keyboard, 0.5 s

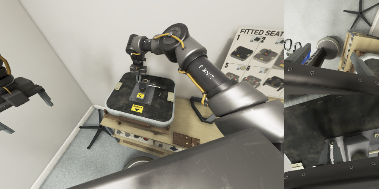R -26 489 556, 0 100 0, 96 0 -26, 10. L -388 300 159, -9 99 -14, 33 16 93, 110. Base. Head -15 50. Camera 753, 0 77 64, 100 0 0

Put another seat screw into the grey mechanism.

R> f9 x10
